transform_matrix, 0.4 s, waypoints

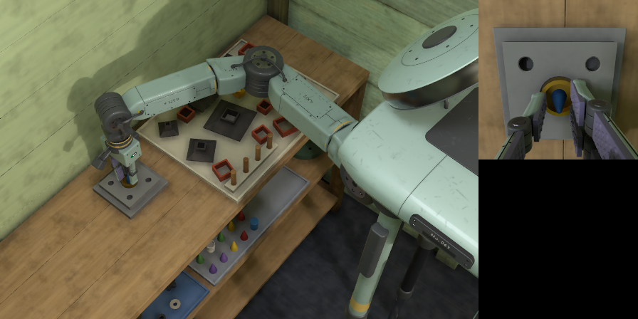R 730 306 812, 0 0 -100, 100 10 0, 23. Base. Camera -179 793 2247, 42 -41 -81, -70 -71 -1
matrix: -0.097 0.995 -0.001 0.730 0.995 0.097 0.000 0.306 0.000 -0.001 -1.000 0.812; gripper: 0.023
base: 0.000 0.000 0.000

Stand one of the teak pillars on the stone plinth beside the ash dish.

matrix: -0.097 0.995 -0.001 0.718 0.995 0.097 -0.001 0.292 -0.001 -0.001 -1.000 0.848
